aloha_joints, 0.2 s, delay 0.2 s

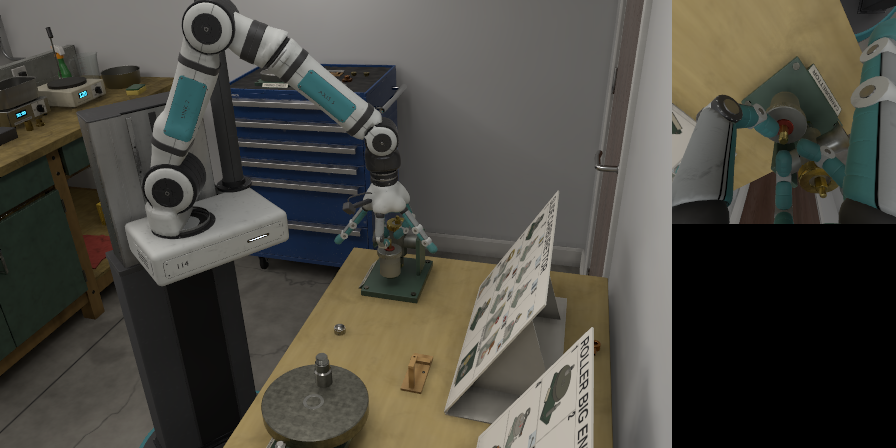R joints -54 16 117 -1 45 -70, 336 379 129, 3 2 -100, -57 82 0, 28, tips 0 -22 132, 110 -36 132, 13 17 132, -13 18 133, -111 -36 131. Torso joints 675. Base. Camera 1330 -375 831, -75 47 -46, 56 83 -7
[-0.944, 0.283, 2.043, -0.010, 0.778, -1.226, 0.18, 0.000, -0.022, 0.132, 0.110, -0.036, 0.132, 0.013, 0.017, 0.132, -0.013, 0.018, 0.133, -0.111, -0.036, 0.131, 0.675, 0.000, 0.000, 0.000]

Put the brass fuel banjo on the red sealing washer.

[-0.943, 0.054, 2.159, -0.001, 0.758, -1.059, 0.18, 0.000, -0.022, 0.132, 0.114, -0.037, 0.128, 0.013, 0.018, 0.132, -0.013, 0.018, 0.133, -0.113, -0.037, 0.129, 0.675, 0.000, 0.000, 0.000]
